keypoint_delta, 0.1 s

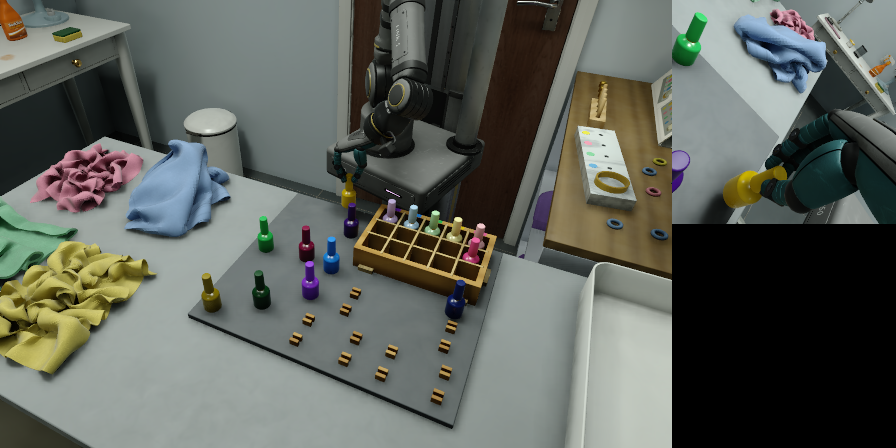R 35 551 824, 0 100 0, -91 0 42, 7, tips 13 28 104, 20 48 105, 5 49 105. Base. Camera 1439, 1 64 77, 100 -1 0

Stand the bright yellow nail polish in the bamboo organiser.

R504451497493500504506500496t501513496i499494497m500493497 B500500500
